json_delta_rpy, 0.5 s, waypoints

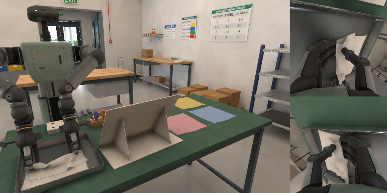R 714 -171 34, 48 0 -88, -88 1 -48, 13, tips 0 -16 145, 23 14 146, 0 15 146, -23 14 146. L 691 13 32, 48 0 -88, 88 -2 48, 14, tips 0 17 145, 23 -15 146, 0 -15 146, -23 -15 147. Base. Camera 1501 -83 537, -82 49 -30, 52 86 0

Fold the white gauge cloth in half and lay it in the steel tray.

{"right": {"position": {"x": -11.5, "y": 0.9, "z": 6.9}, "rotation": {"roll": 0.2, "pitch": 5.0, "yaw": 0.1}, "grip": 0.20, "thumb": {"thumb_x": 0.0, "thumb_y": -7.5, "thumb_z": 0.1}, "index": {"index_x": 0.0, "index_y": 7.7, "index_z": 0.0}, "middle": {"middle_x": 0.0, "middle_y": 6.6, "middle_z": 0.0}, "ring": {"ring_x": 0.0, "ring_y": 7.7, "ring_z": 0.1}}, "left": {"position": {"x": -11.7, "y": -0.4, "z": 6.0}, "rotation": {"roll": 0.2, "pitch": 5.2, "yaw": 0.0}, "grip": 0.20, "thumb": {"thumb_x": 0.0, "thumb_y": 6.5, "thumb_z": 0.1}, "index": {"index_x": 0.0, "index_y": -6.5, "index_z": 0.0}, "middle": {"middle_x": 0.0, "middle_y": -6.5, "middle_z": 0.0}, "ring": {"ring_x": 0.0, "ring_y": -6.5, "ring_z": 0.0}}, "base": {"forward": 0.0, "left": -0.4, "turn_left": 0.0}}
